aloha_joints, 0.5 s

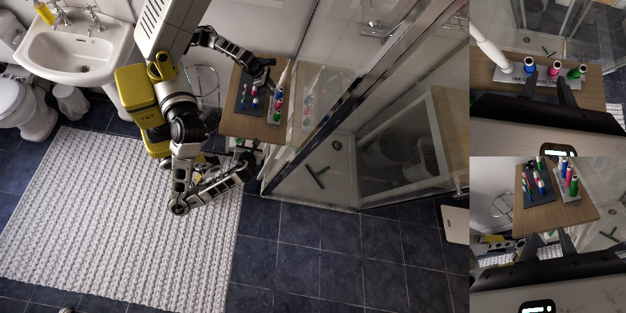R joints -31 31 38 139 -88 81 -47, 288 -247 136, 44 69 -58, 84 -54 0, 39. L joints 57 26 -67 105 -142 66 35, 520 -6 118, 57 -41 -71, -59 -81 0, 37. Torso joints 381. Base. Camera 42 -573 973, 18 32 -93, 93 -37 5
[0.994, 0.460, -1.169, 1.826, -2.481, 1.144, 0.618, 0.34, -0.545, 0.545, 0.671, 2.421, -1.541, 1.421, -0.826, 0.35, 0.381, 0.000, 0.000, 0.000]

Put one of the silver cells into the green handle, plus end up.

[0.985, 0.797, -1.075, 2.005, -2.235, 1.180, 0.509, 0.29, -0.546, 0.544, 0.670, 2.421, -1.542, 1.421, -0.827, 0.35, 0.381, 0.000, 0.000, 0.000]
